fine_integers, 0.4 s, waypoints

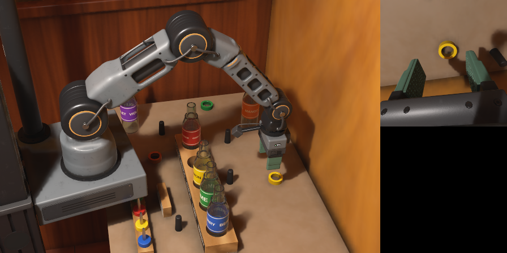R 557 -76 103, -1 0 -100, 21 98 0, 64. Base. Camera -97 -1098 1178, 29 72 -63, 93 -37 0
55739,-7622,10289,-3265,-31188,6,6387,0,0,0

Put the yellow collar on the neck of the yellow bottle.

58598,-7830,4918,-2943,-31312,51,6387,2,0,2
